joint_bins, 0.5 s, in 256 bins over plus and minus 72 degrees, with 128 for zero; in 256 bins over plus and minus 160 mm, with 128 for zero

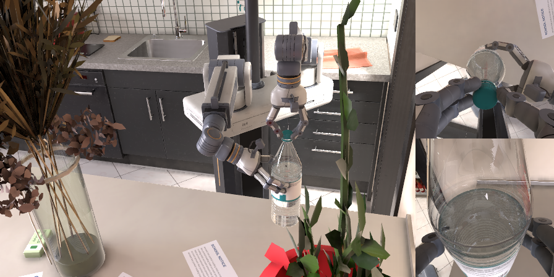R joints 36 85 8 61 -87 -4, 524 -256 165, 53 69 -49, 79 -61 0, 77, tips 0 -49 146, 12 46 146, -12 46 147. L joints -41 111 266 0 -111 103, 534 -249 321, 0 0 -100, -47 -88 0, 21, tips 0 22 145, 12 -12 146, -12 -19 146. Torso joints 680. Camera 1329 -844 918, -78 35 -52, 45 89 -9

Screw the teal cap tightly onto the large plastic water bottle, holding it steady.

128 128 128 128 128 128 127 128 128 128 128 128 128 128 128 128 128 128 127 128 128 32 11 128 128 128 128 128 128 128 128 128 128
